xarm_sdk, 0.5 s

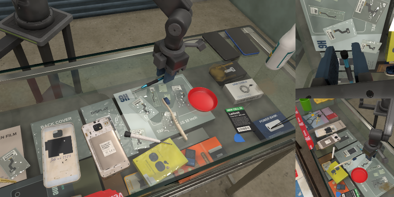R 519 -42 18, 0 0 -100, 84 -54 0, 24. Camera 609 -551 537, -16 60 -79, 92 38 10
arm.set_servo_cartesian([518.7, -42.2, 18.3, -179.9, 0.3, 57.1])
arm.set_gripper_position(218)

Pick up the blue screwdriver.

arm.set_servo_cartesian([519.1, -41.5, 12.6, -179.9, 0.3, 57.1])
